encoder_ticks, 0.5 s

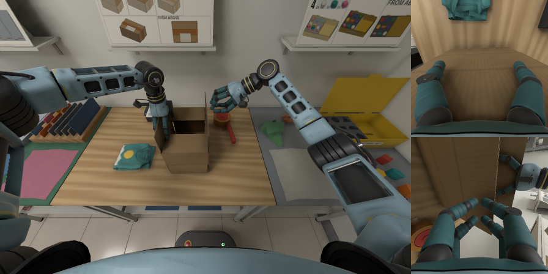R joints 63 24 -46 68 99 -80 -59, 581 -36 273, 0 79 -62, -1 62 79, 3, tips 19 -10 131, 19 10 131, -19 10 131, -19 -10 131. L joints 106 33 -115 84 -75 76 46, 538 172 204, 0 0 -100, 100 0 0, 112, tips 19 66 131, 19 -66 131, -19 -66 131, -19 66 131. Torso joints 766. Base. Head 0 52. Camera 130 1 639, 62 0 -79, 0 -100 0
2765,2327,1527,2827,3171,1137,1379,3,19,-10,131,19,10,131,-19,10,131,-19,-10,131,3255,2427,745,2998,1200,2916,2568,112,19,66,131,19,-66,131,-19,-66,131,-19,66,131,766,0,0,2048,2049,2635

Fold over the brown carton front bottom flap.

2754,2325,1523,2845,3169,1139,1382,3,19,-9,131,19,10,131,-19,9,131,-19,-10,131,3253,2424,744,2995,1200,2915,2566,112,18,67,131,19,-66,131,-19,-66,131,-19,65,130,765,0,0,2048,2049,2635
